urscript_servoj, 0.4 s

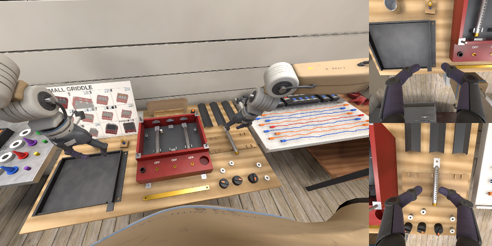R joints 101 46 -114 111 -65 -13 -117, 418 -307 974, 26 0 -97, 0 -100 0, 34, tips 0 -26 146, 0 25 146. L joints 126 38 -125 125 -65 15 -97, 325 271 1054, 0 0 -100, 0 -100 0, 44, tips 0 31 146, 0 -30 147. Torso joints 592. Base. Camera 93 -12 1456, 63 -10 -77, -15 -99 0
servoj([1.7619, 0.7995, -1.9967, 1.9440, -1.1325, -0.2191, -2.0342]) # right
rq_move(186) # right
set_thumb([0.000, -0.026, 0.146]) # right
set_index([0.000, 0.025, 0.146]) # right
servoj([2.1921, 0.6569, -2.1858, 2.1896, -1.1258, 0.2670, -1.6977]) # left
rq_move(165) # left
set_thumb([0.000, 0.031, 0.146]) # left
set_index([0.000, -0.030, 0.147]) # left
set_torso([0.592])
set_base([0.000, 0.000, 0.0000])

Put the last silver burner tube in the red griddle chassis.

servoj([1.6002, 0.8257, -2.0818, 1.8338, -0.9327, -0.3265, -2.1966]) # right
servoj([2.1897, 0.6550, -2.1866, 2.1882, -1.1253, 0.2648, -1.6975]) # left
set_index([0.000, -0.031, 0.146]) # left
set_base([0.000, 0.000, -0.0001])
